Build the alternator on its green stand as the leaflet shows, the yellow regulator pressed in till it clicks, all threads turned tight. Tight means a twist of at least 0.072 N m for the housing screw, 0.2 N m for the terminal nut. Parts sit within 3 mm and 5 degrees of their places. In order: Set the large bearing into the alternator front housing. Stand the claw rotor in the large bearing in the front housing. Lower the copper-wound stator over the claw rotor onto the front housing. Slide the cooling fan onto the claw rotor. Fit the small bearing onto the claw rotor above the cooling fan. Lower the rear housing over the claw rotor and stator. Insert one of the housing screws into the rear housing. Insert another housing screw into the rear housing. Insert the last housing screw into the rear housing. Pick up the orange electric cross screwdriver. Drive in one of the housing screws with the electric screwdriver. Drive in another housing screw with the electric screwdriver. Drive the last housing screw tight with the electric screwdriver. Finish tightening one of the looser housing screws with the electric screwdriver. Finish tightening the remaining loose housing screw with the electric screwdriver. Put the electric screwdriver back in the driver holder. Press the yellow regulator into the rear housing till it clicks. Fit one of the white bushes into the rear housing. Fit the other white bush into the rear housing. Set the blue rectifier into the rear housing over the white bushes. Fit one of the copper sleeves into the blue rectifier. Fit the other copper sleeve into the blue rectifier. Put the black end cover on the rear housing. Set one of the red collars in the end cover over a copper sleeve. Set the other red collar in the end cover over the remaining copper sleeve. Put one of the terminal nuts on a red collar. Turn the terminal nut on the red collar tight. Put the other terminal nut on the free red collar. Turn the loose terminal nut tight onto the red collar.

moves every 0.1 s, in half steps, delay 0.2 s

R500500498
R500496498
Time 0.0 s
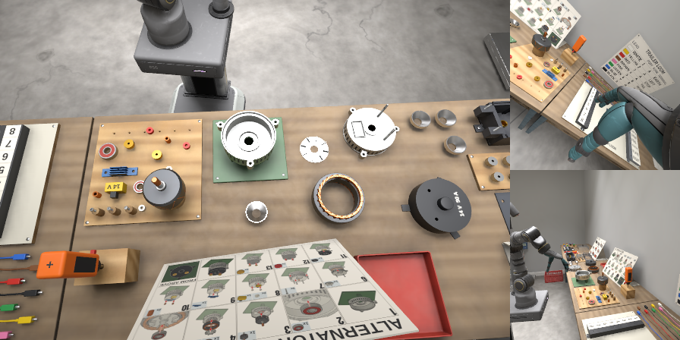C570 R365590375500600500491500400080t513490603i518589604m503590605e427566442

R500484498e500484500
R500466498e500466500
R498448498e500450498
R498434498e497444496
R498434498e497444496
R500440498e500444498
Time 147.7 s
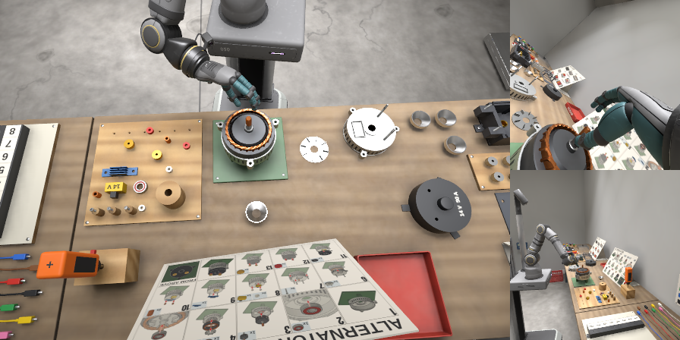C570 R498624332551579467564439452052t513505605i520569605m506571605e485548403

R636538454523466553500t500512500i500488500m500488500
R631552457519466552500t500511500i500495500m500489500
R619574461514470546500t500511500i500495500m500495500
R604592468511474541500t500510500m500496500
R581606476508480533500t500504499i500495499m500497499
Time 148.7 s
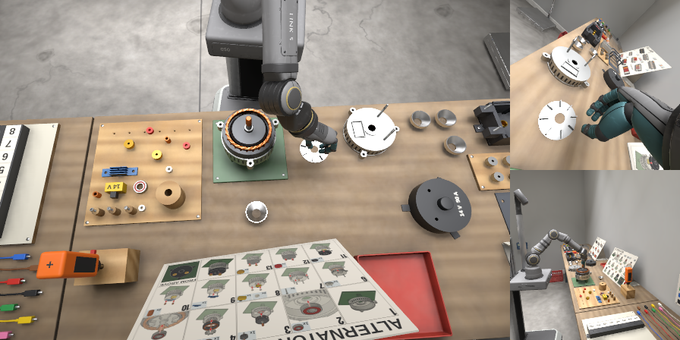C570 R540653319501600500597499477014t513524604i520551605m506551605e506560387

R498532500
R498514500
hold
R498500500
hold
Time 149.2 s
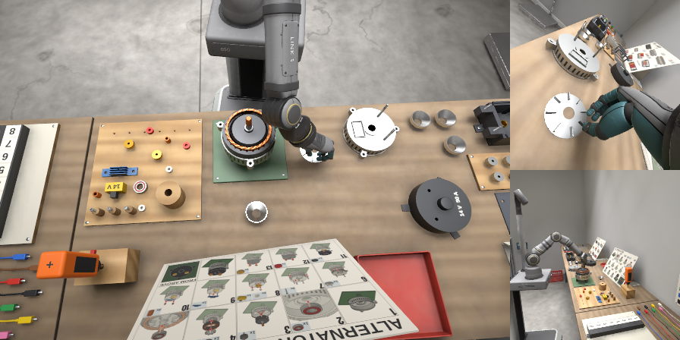C570 R540662319501600500597499477011t513527604i520551605m506552605e507566382

R498500500
R498510500
R498520500500500502500
R498526500
R498524500
R498516500
hold
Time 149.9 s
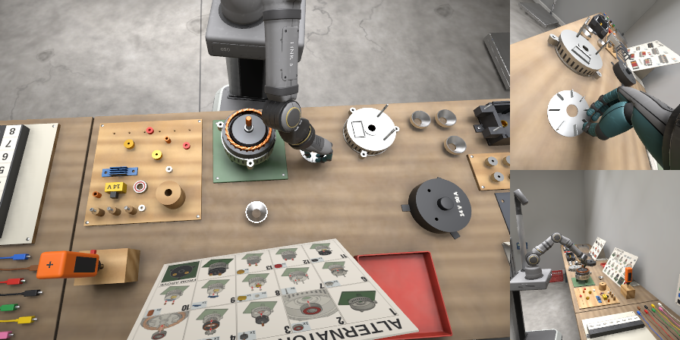C570 R540665319500600500597500477012t513527604i520551605m506552605e508567381

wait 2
Rt500502500i500498500m500497500
Rt500504500i500496500m500495500
Ri500495500
Rt500504500i500495500m500495500
Rt500504500i500495500m500495500
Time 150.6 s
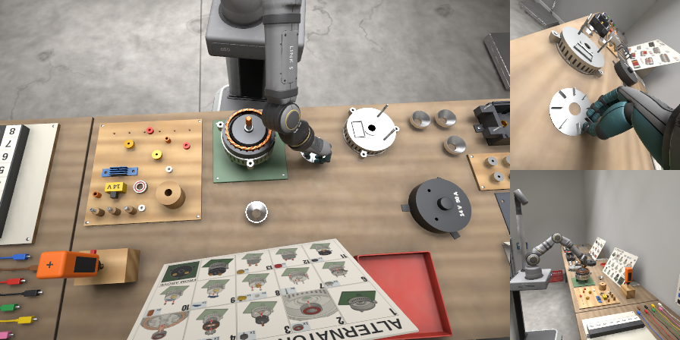C570 R540667319500600500597500477009t513528604i520550605m506549605e508568380

Rt500504500i500495500m500495500
Rt500504500
Rt500502499i500499499m500499499
Rt500506497i499498498m499498498
Rt501510496i499496498m499496498
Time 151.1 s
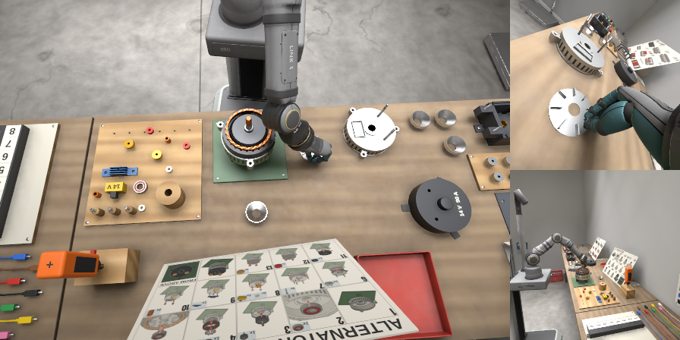C570 R540667319500600500597500477000t513532605i520544606m506543606e508568380

Rt501511496i499495498m499496498
Rt501510497
Rm500496498
hold
hold
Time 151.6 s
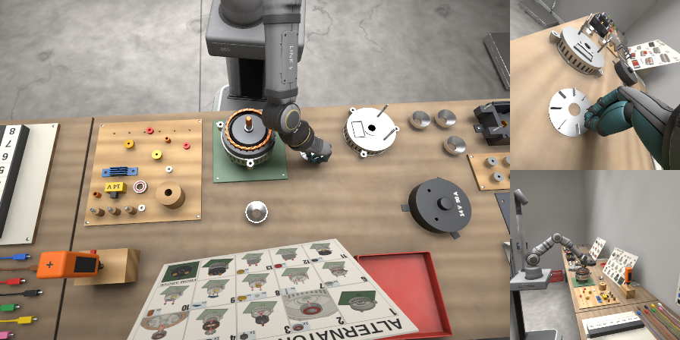C570 R540667319500600500597500477000t513533604i520544605m505543605e508568380

R498490500
R498480500
R498472500
R498470498
R498476498
hold
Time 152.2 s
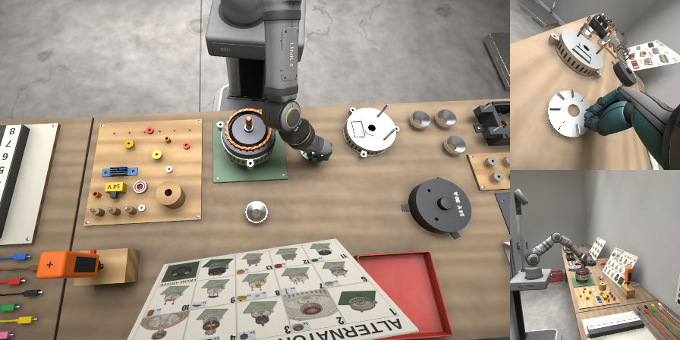C570 R540665319500600500597500477000t513533604i520544605m506543605e508567381

hold
hold
R498486500
R494472501
R486450500500504498500
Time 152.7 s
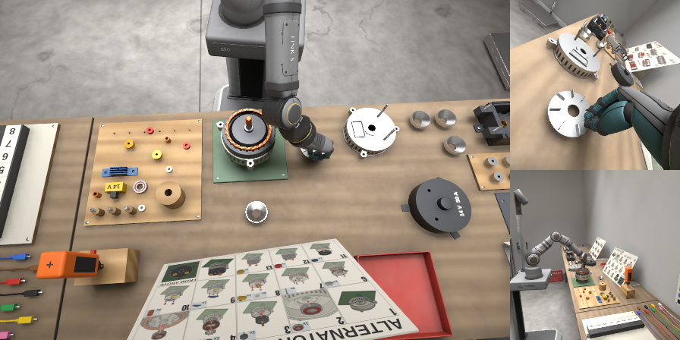C570 R540662319500600500597500477000t513533604i520544605m506543605e508566382

R472436501502508498500
R451418500502514498500
R431406502504518497500
R409396503503524495500
R395392504505528495500
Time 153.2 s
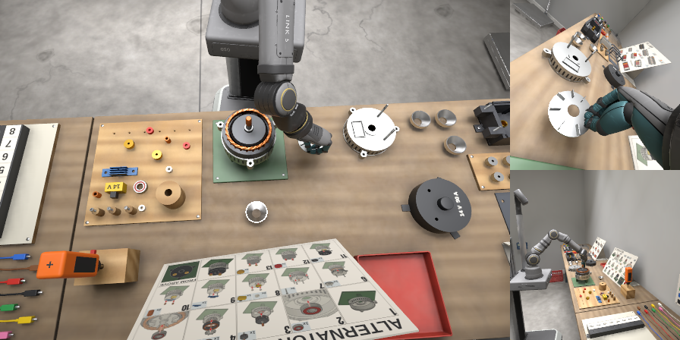C570 R535650319501600500596499472000t513533604i520544605m506543605e506561387

R385394503505530493500
R383398504505532493500
R387408503505530493500
R393418504505530495500
R403436502505526495500
